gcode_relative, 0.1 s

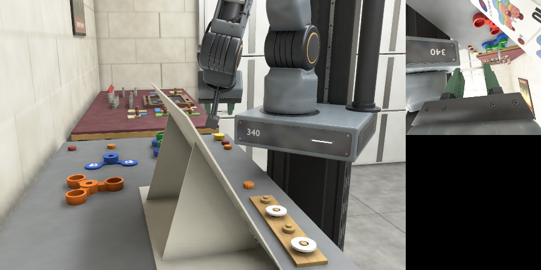R 259 -104 208, -63 -38 -68, 52 -85 -1, 41. Base. Camera 1015 325 360, -82 -52 -25, -53 85 -1

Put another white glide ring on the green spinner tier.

G91 G1 X-12.2 Y-20.1 Z3.1 A0.0 B0.2 C-4.3 S34.7
